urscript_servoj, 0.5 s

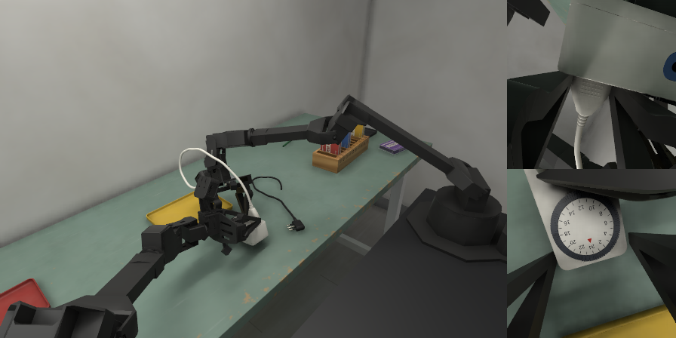R joints 28 59 41 23 98 30, 482 -155 34, -45 20 -87, 8 98 18, 66. L joints 49 65 46 90 47 -89, 416 -158 69, -12 -96 -26, 96 -5 -27, 31. Camera -25 251 532, 63 -61 -48, -71 -70 -5
servoj([0.4910, 1.0278, 0.7206, 0.4034, 1.7188, 0.5171]) # right
rq_move(0) # right
servoj([0.8490, 1.1385, 0.8079, 1.5651, 0.8123, -1.5591]) # left
rq_move(134) # left

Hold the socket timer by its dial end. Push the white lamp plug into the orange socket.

servoj([0.4319, 0.9264, 0.7629, 0.3444, 1.8115, 0.4754]) # right
servoj([0.8492, 1.1397, 0.8078, 1.5656, 0.8118, -1.5610]) # left
rq_move(154) # left
